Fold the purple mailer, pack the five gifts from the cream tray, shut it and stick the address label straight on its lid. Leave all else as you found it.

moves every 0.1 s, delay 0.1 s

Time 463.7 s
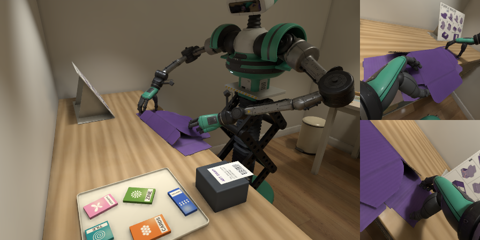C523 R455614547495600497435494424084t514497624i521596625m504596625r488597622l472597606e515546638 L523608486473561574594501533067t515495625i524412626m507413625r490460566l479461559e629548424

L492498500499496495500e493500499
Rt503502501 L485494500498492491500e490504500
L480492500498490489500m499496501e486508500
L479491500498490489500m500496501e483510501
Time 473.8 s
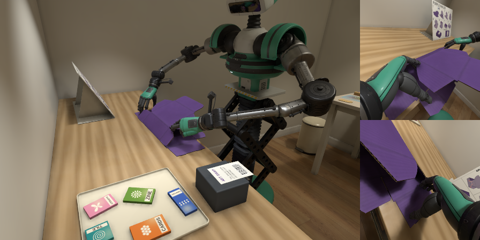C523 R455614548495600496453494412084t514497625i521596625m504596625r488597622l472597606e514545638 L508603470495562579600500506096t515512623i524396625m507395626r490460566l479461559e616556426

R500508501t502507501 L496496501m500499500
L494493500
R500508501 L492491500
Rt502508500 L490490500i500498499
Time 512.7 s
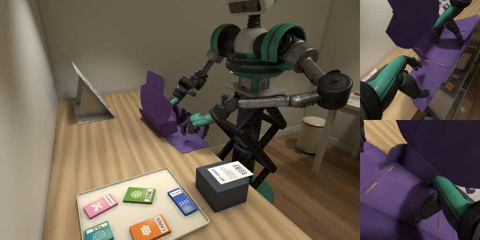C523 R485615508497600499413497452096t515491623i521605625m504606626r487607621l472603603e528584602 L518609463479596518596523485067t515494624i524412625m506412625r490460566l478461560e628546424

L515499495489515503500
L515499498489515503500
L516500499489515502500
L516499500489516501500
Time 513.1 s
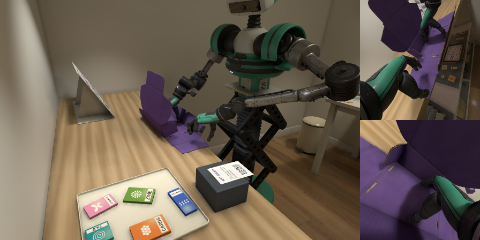C523 R485615508497600499413497452096t515491623i521605625m504606626r487607621l472603603e528584602 L525609461477597506589523460067t515494624i524412625m506412625r490460566l478461560e632539422

L516499500489516501500
Rm502501500 L516500500490516501500
L517500501490516501500
L518500503489516501500
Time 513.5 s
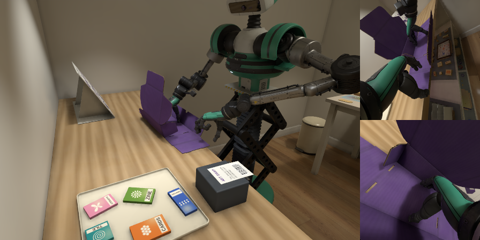C523 R485615508497600499413497452096t516491623i521605625m504606625r488607621l472603603e528584602 L533608461475597495573516434067t515494624i524412625m506412625r490460566l478461560e635533422

L519500507489516501500
L520501511490516500500
L519502514491515500500
L515503517491513500500
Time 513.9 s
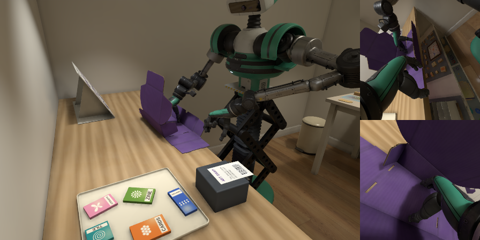C523 R485615508498600499412497452096t516491623i521605625m504607625r487607621l472603603e528584602 L541609465472595487558506419067t515494624i524412625m506412625r490460566l478461560e638529422

L503506523494509500500
L492508526
Rm501500501 L491506518500501499500
hold
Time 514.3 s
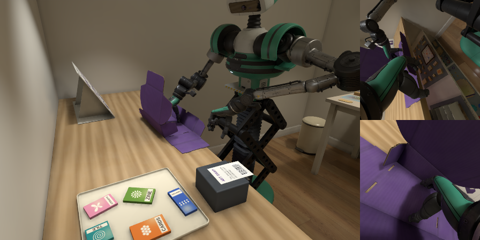C523 R485615508498600499412497452096t516491623i521605625m504607625r488607621l472603603e528584602 L542611474470594483549500413067t515494624i524412625m506412625r490460566l478461560e634536422

hold
Rm501501502
hold
hold
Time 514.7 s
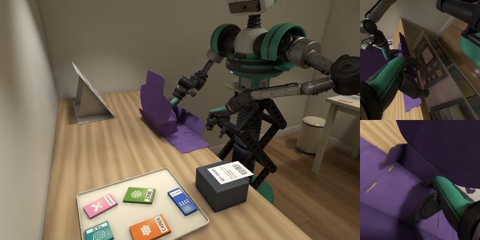C523 R485615508497600499413497452096t515491623i521605625m504606626r488607621l472603603e528584602 L542611475470594483549500413067t515494624i524412625m506412625r490460566l478461560e634536422

hold
hold
hold
Rm501501500
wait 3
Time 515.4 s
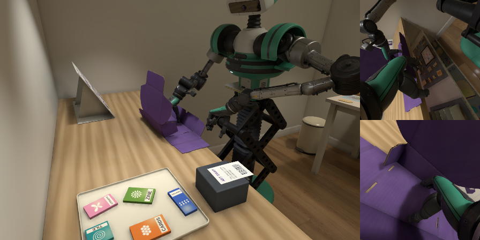C523 R485615508497600499413497452096t515491623i521605625m504607625r487607621l472603603e528584602 L542611475470594483549500413067t515494624i524412625m506412625r490460566l478461560e634536422

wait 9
L492502496
L485504493
L481504492
L482504492
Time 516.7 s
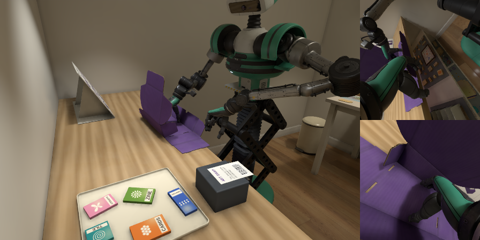C523 R485615508497600499413497452096t515491623i521605625m504607625r488607621l472603603e528584602 L538612473470594483548500413067t515494624i524412625m506412625r490460566l478461560e631540422

Rm501500501 L484501492
L486499492501500500500m500499500
L485498491502500500500
L484499492503500499500
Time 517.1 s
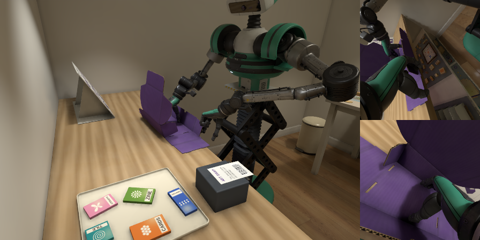C523 R485615508497600499413497452096t515491623i521605625m504607625r487607621l472603603e528584602 L531612469470594485548501412068t515494624i524412625m507412625r490460566l478461560e628543422

L483500493504501499500
L481500494506502499500m499500500
L479499497509502499500
L477498501511502500500m498501501
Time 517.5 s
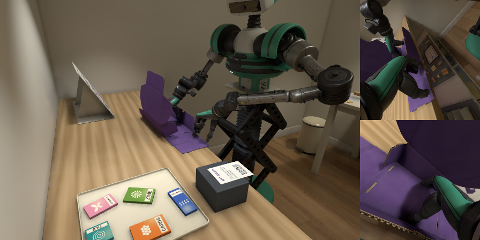C523 R485615508497600499413497452096t515491623i521605625m504607625r488607621l472603603e528584602 L523612468471596495546509411068t515494624i524412625m507412625r490460566l478461560e622547423

L478496505512502500500
L480494509511502499500
L482493513509501499500
L485495516508501499500m500498500
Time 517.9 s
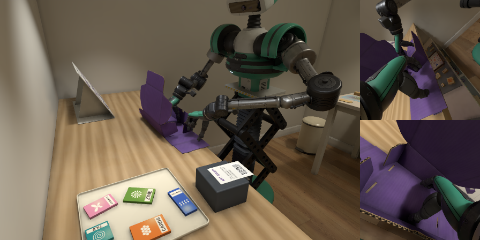C523 R485615508497600499413497452096t515491623i521605625m504606625r488607621l472603603e528584602 L516609471471595510543522412067t515494624i524412625m506413626r490460566l478461560e615552424

Rm502500501 L489497517507501499500e488506503
L493498518506500499500m500498499
L497500518504500498500
L500503519503500498500m501500499
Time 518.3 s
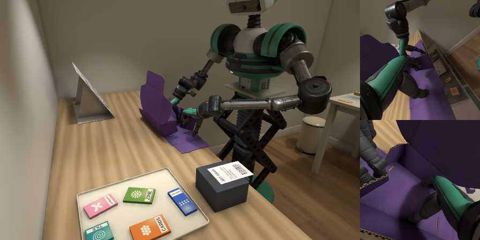C523 R485615508497600499412497452096t515491623i521605625m504606625r487607621l472603603e528584602 L512608479473594519543530415067t515494624i524413625m506412625r490460566l478461560e611555426

L500504516502500498500m501500500
L501505514
L501503508
Li500498500
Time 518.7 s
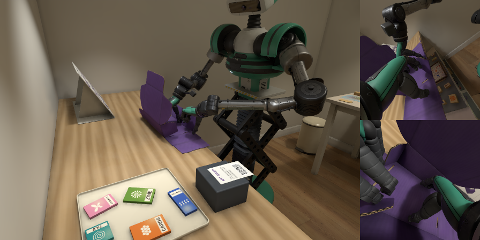C523 R485615508497600499412497452096t516491623i521605625m504606625r487607621l472603603e528584602 L513609486475594521543531415067t515494624i524413625m506411625r490460566l478461560e610557427

hold
hold
Rm501500501
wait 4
Li500498500
hold
Rt499502500
hold
Li501499500
hold
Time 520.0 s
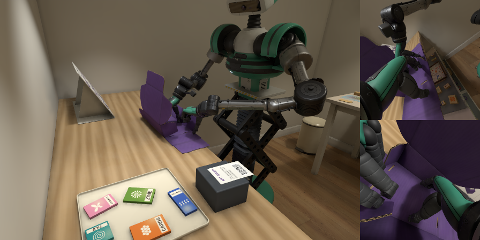C523 R485615508497600499412497452096t515491623i521605625m504607625r487607621l472603603e528584602 L513609486475594521543531415068t515494624i523411625m506411625r490460566l478461560e610557427

Li501500500
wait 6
Rt500502501
Li500501499
hold
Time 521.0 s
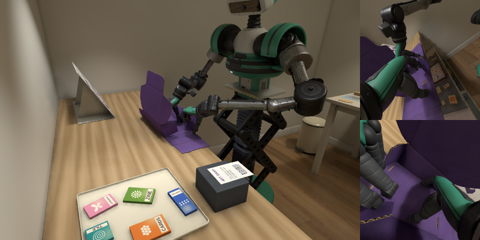C523 R485615508497600499412497452096t515491623i521605625m504606625r488607621l472603603e528584602 L513609486475594521543531415068t515494624i524412625m506411625r490460566l478461560e610557427

hold
Rt500502500
Rt500501500
Li500499501
hold
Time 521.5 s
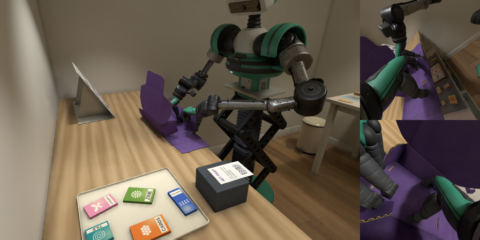C523 R485615508497600499413497452096t515491623i521605625m504606625r488607621l472603603e528584602 L513609486475594521543531415067t515494624i524412625m506411625r490460566l478461560e610557427

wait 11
Rt500502500
hold
hold
Rt500502501
hold
L498500499
L497499492
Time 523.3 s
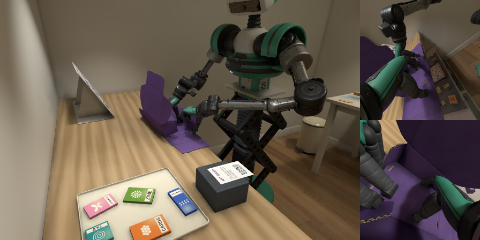C523 R485615508497600499413497452096t515491623i521605625m504606625r487607621l472603603e528584602 L513609486475594521543531415067t515494624i524412626m506411625r490460566l478461560e610557427

Rt500502500m501500500 L496497483499500501500
Rt500501500 L498496479497500502500
L502496480496500502500
Rm501500501 L506497483496500501500
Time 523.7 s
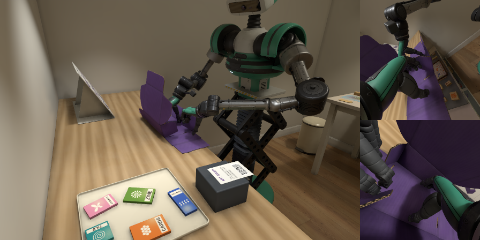C523 R485615508498600499413497452096t515491623i521605625m504606625r488607621l472603603e528584602 L513608479473594519542529414068t515494624i524412626m506411625r490460566l478461560e612554425

R501508501 L509499486496499501500
L511500490495499501500
L512501491495499500500
Rt500501500m501499502 L510502491497500500500
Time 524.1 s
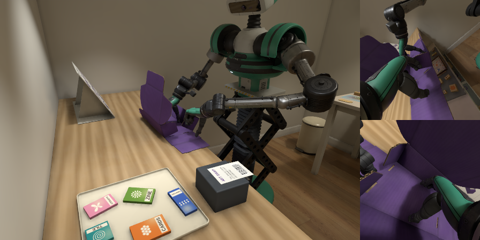C523 R485615508498600499413498452096t516491623i521605625m504607625r488607621l472603603e528584602 L517607474471595512543524413068t515494624i524412626m506411625r490460566l478461560e618550424

L507502488
L498503481504501500500
L488503474510501500500
L477503471513501500500
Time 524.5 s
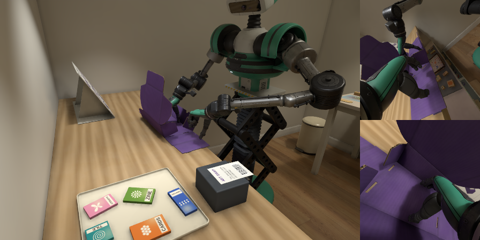C523 R485615508497600499413497452096t516491623i521605625m504607625r488607621l472603603e528584602 L518608467471595515542526413068t515494624i524412626m506411625r490460566l478461560e619551424

L467503471512502500500e469518508
L458502473509501499500e457516510
L453502475506500498500e448513513
L451503478504500498500e443508517
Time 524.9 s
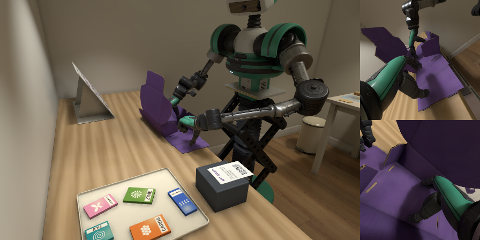C523 R485615508497600499413497452096t516491623i521605625m504607626r488607621l472603603e528584602 L501608455472590532541542419068t515494624i524412626m506411625r490460566l478461560e601558429

L450503483503500498500e439502521
L453502496e445497522
L459501510
L470500519499500500500
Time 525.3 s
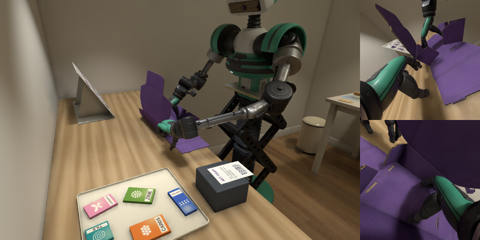C523 R485615508497600499413497452096t516491623i521605625m504606626r488607621l472603603e528584602 L482608453473589536541544420068t515494624i524412626m506411625r490460566l478461560e578558438

L482501524
L494502521
L504501516
Rm501499500 L508500509500499500500
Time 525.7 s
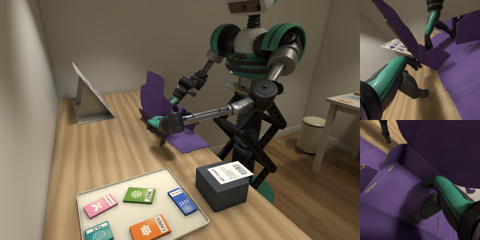C523 R485615508497600499413497452096t516491623i521605625m504606625r488607621l472603603e528584602 L478608462473590535541544420068t515494624i524412626m506411625r490460566l478461560e577559440

L509501506
L508501505i500501500
Rm501499501 L508501505
L505500503
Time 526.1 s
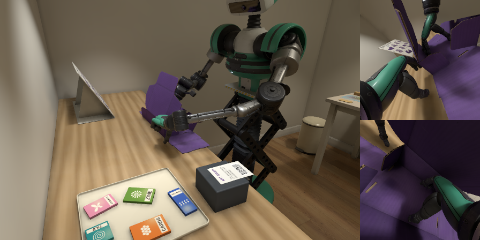C523 R485615508498600499413497452096t516491623i521605625m504607625r488607621l472603603e528584602 L482609464473590535541544420067t515494624i524412626m506411625r490460566l478461560e582561437

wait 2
Rm501499502
hold
Li502499499
Rt499502500
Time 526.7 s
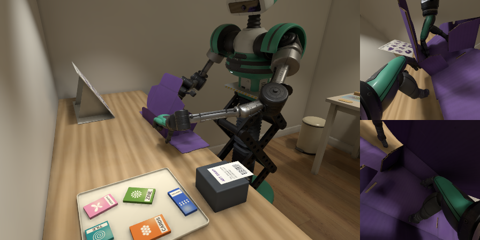C523 R485615508497600499413497452096t516490623i521605625m504606625r488607621l472603603e528584602 L483608465473590535542544420067t515494624i523413625m506411625r490460566l478461560e583561437

hold
Li502498500
hold
hold
hold
hold
Li502499501
hold
hold
hold
hold
Rt500501500
hold
hold
Li502500499
hold
hold
hold
hold
hold
hold
Li502498500
hold
hold
Rm500499501
hold
hold
Rm501499501 Li501499500
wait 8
R501501501t501501501
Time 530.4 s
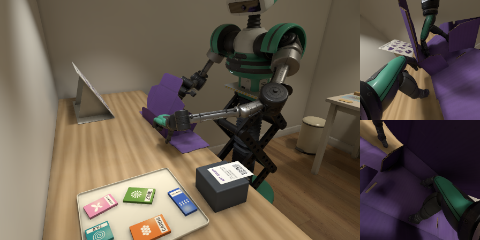C523 R485615508497600499413497451096t515491622i521605625m504606625r487607621l472603603e528584602 L483608465473590535542544420067t515494624i524412625m506411625r490460566l478461560e583561437

R502493502500500499500
R504482503498500502500t500498501
R507473505497499505500t499497500m500500499 Li499500500
R510468506496499507500t499497500m499501499e498496511 Li499501500
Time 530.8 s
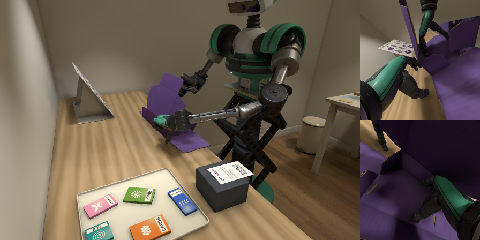C523 R487609509494600496413493451096t516489623i521605625m505605626r487607621l472603603e528583604 L483609465473590535541544420068t515494624i525411625m506411625r490460566l478461560e583561437

R513467507496500507500e499497511
R515469508497500506500e500498509
R517473509498500504500
R520484511501500499500
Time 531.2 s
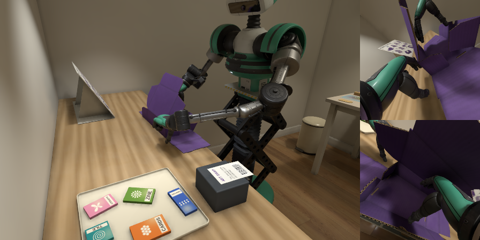C523 R493595512484598491414482452096t515488623i521605625m504606625r488607621l472603603e528582609 L483609465473590535541544420067t515494624i524412625m506411625r490460566l478461560e583561437

R522497512504500494500
R517511509506500489500
R510521505508500486500
R501527501509500485500
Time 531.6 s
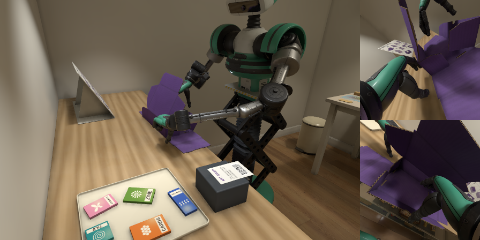C523 R501600516501600501413501451096t515488623i521605625m504606625r488607621l472603603e530583608 L483609465473590535541544420067t515494624i524412625m506411625r490460566l478461560e583561437

R494527497508500486500
R491523495506500488500
R490518494505500491500
R493514496503500495500
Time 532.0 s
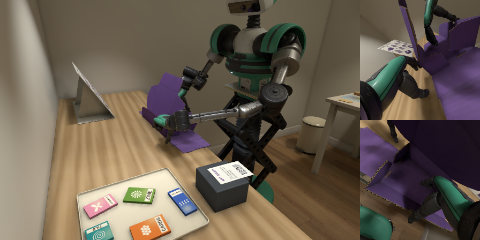C523 R498609515517598509414519452096t515487623i521605625m504606625r488607621l472603603e529584602 L483609465473590535541544420067t515494624i524412625m506411625r490460566l478461560e583561437

R496511498
R498510500500500500500
R499510500
hold
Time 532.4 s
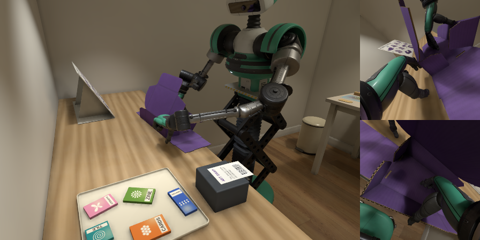C523 R497612514518598510415520452096t515483621i521605625m504606625r488607621l472603603e529584601 L483608465473590535541544420067t515494624i524412625m506411625r490460566l478461560e583561437

R500507501t501506502
Rt501508503
Rt501509503m501501501
Rt501509503
R500507501t501510503m501502501 Li501499500
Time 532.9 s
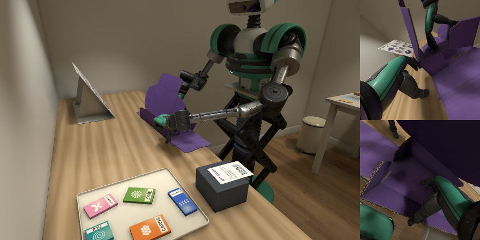C523 R497612514517598509415519452096t515484622i521605625m504606625r488607621l472603603e529584601 L483608465473590535541544420067t515494624i523412625m506411625r490460566l478461560e583561437

R500508500t501510503
Rt501510503
Rt501510503
Rt501511503
hold
Rt501512503m501502501 Li501499500
Rt501511503
Rt501511503m501502501
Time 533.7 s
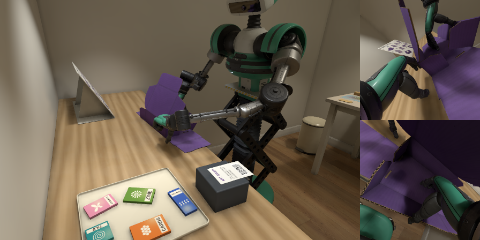C523 R497612514517598509414519452096t515486622i521605625m504606625r488607621l472603603e529585601 L483608465473590535541544420068t515494624i524412625m506411625r490460566l478461560e583561437

Rt501511503
hold
Li501498500
Rt501510503
hold
Rt501509502m501503501
Rt501509502 Li501499500
Rt501508502
Rt501506501
Rt501504501
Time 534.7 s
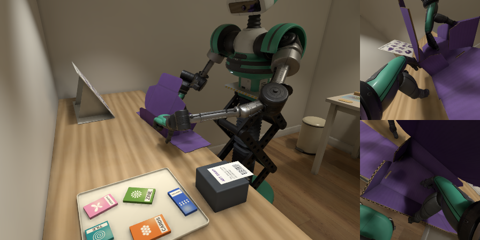C523 R497612514516598509414519452096t515489623i521605625m504606626r488607621l472603603e529585601 L483608465473590535541544420068t515494624i524412626m506411625r490460566l478461560e583561437

Rt503512502m501502500
Rt503514503 Li501500500
Rt503515503
Rt502510502
Li501499500
hold
R498509500
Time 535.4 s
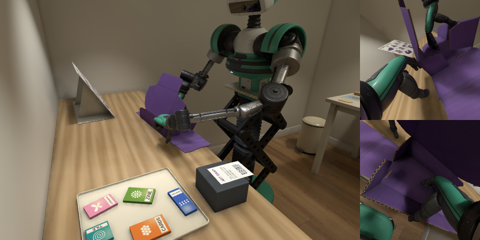C523 R497612514517598509415520452096t516492623i521605625m504608625r488607621l472603603e529584601 L483608465473590535541544420067t515494624i524412626m506411625r490460566l478461560e583561437

Rm501501501
hold
hold
R497508499502500497500
R497507499503500495500
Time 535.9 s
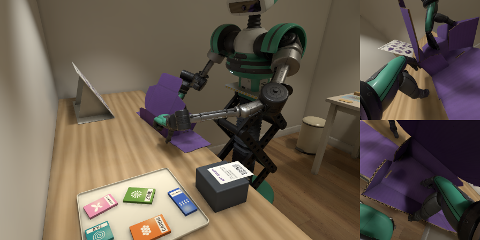C523 R497611514519598510415522452096t516493624i521605625m504607626r488607621l472603603e529584601 L483608465473590535541544420067t515494624i524412626m506411625r490460566l478461560e583561437

R497507499504500495500
R498507499504500494500
R498506499504500494500
R499506500504500494500
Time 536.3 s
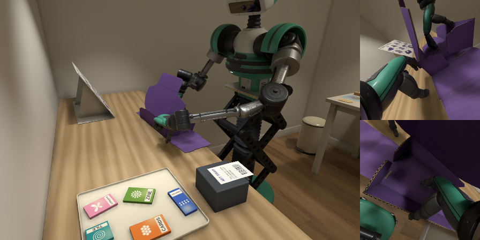C523 R496611514524596514416528453094t517496624i521605625m504605626r488607621l472603603e527584597 L483608465473590535541544420067t515494624i524412626m506411625r490460566l478461560e583561437

R499506500504500493500
R499506500504500493500 Li501499499
Rt501502500
R501507501m500504500
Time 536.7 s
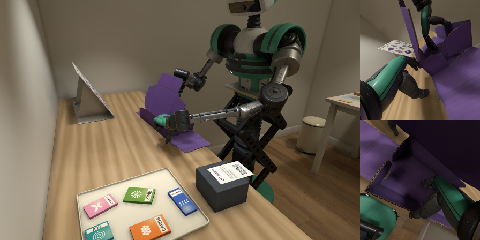C523 R496610513528594517418533454091t517499625i521605625m504604626r488607621l472603603e526583595 L483609465473590535541544420067t515494624i524412625m506411625r490460566l478461560e583561437

R502507501502500497500
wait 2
Rt501502500 Li501499500
Rt501503500m500502500
Rt501503500 Li500499501
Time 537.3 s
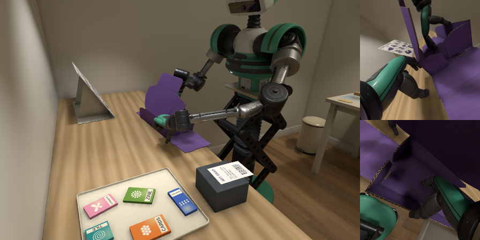C523 R496610513528594517418533454090t518500624i521605625m504604626r488607621l472603603e526583594 L483609465473590535541544420067t515494624i524412625m506411625r490460566l478461560e583561437

hold
Rt500502500
Rt502513501m500502501
Rt502515500
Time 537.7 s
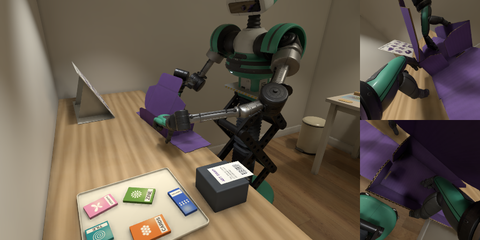C523 R496610513528594517418533454087t518503624i521605625m504605625r488607621l472603603e526583594 L483608465473590535541544420068t515494624i524411626m506411625r490460566l478461560e583561437

Rt502513500
Rt501506500
Rt500499500m500503500
Rm500504500
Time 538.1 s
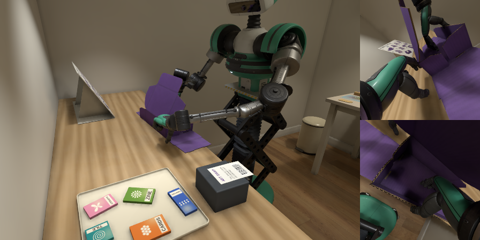C523 R496610513528594517418533454078t519512625i521605625m504605625r488607621l472603603e526583594 L483608465473590535541544420068t515494624i524411626m506411625r490460566l478461560e583561437

Rt500501500m501506500
Li500500499
hold
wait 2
L502500490i501499500
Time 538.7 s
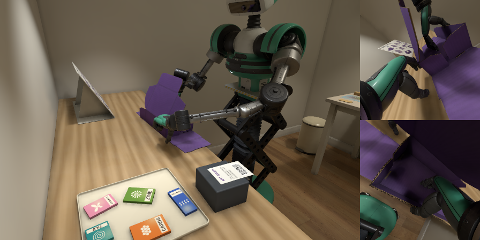C523 R496610513528594517418533454079t519511625i521605625m504605625r488607621l472603603e526583594 L483609465473590535541544420067t515494624i523412625m506411625r490460566l478461560e583561437

L506499479501499500500e503494494
L508498475503497499500e507494492
L509497476505495497500
L511496478509492495500i499500500
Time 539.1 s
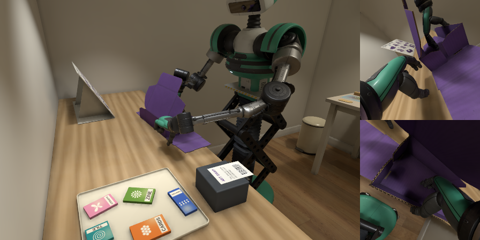C523 R496610513528594517418533454079t519511625i521605625m504605625r488607621l472603603e526583594 L486608457473589537544546423068t515494624i524411625m506411625r490460566l478461560e586559435

L513495479511489494500
L513495480512488494500
L512494482512488494500
L510495487512488494500
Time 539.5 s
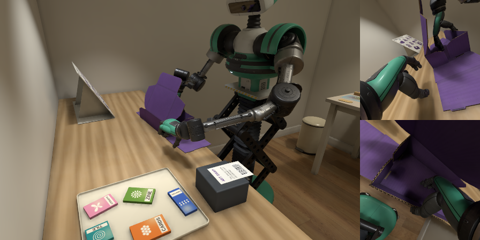C523 R496610513528594517418533454079t519511625i521605625m504605625r488607621l472603603e526583594 L492605448474584548561553441068t515494624i523411625m506411625r490460566l478461560e594560432

L508495491512488494500
L506495496512488494500
L505495500512488494500
L503495504512488494500
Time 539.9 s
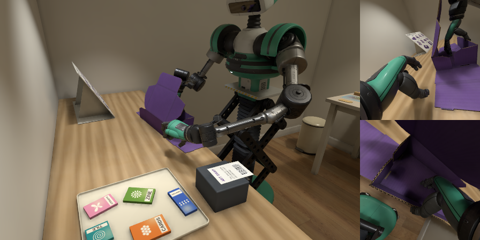C523 R496610513528594517418533454079t519511625i521605625m504605625r488607621l472603603e526583594 L495602446472578557573555460068t515494624i523411625m506411625r490460566l478461560e602561430

L502495506512488494500
L502495507512488494500
L502494506512488494500
L501494506512488494500
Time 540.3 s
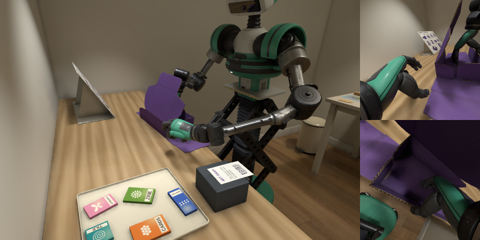C523 R496610513528594517418533454079t519511625i521605625m504605625r488607621l472603603e526583594 L496599449468569565583553484068t515494624i523411625m506411625r490460566l478461560e610561429

L501495507512488494500
L502495507512488494500e517503503
L502495507512488494500e517505504
L502495507512488495500
